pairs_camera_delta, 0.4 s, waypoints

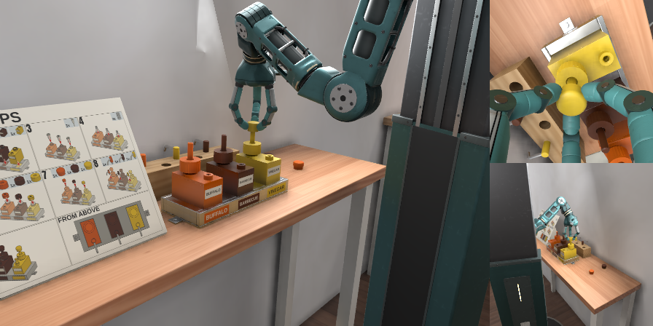R 20 -95 1078, -4 95 30, -15 29 -94, 23, tips 0 -20 151, 17 10 151, -17 10 151. Base. Camera 397, 4 -95 -30

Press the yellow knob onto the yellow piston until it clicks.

position x=+0 y=+11 z=+3 grip=-15 thumb thumb_x=+0 thumb_y=+23 thumb_z=-13 index index_x=-29 index_y=-17 index_z=-20 middle middle_x=+28 middle_y=-16 middle_z=-19 | base forward=+0 left=+0 turn_left=+0.0
